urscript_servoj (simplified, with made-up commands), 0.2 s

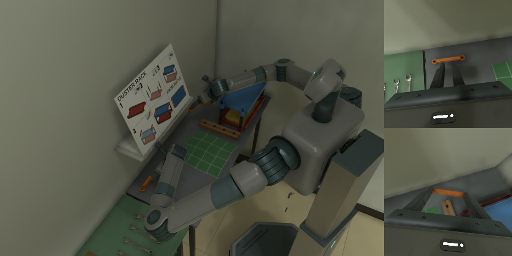R joints 73 22 -87 94 38 -81 82, 753 -71 168, 59 -6 -80, -10 -99 0, 103. L joints 36 58 -55 120 30 -83 76, 583 382 94, 48 18 -85, 35 -93 0, 20. Torso joints 784. Base. Camera -320 914 1474, 53 -45 -72, -66 -75 -1
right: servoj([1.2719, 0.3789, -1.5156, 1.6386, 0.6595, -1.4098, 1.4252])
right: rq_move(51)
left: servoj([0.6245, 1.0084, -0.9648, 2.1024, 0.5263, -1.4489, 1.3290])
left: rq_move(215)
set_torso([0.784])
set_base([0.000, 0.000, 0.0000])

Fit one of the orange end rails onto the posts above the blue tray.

right: servoj([1.3123, 0.4541, -1.4761, 1.6759, 0.7011, -1.5348, 1.5247])
right: rq_move(70)
set_base([0.000, 0.000, -0.0004])
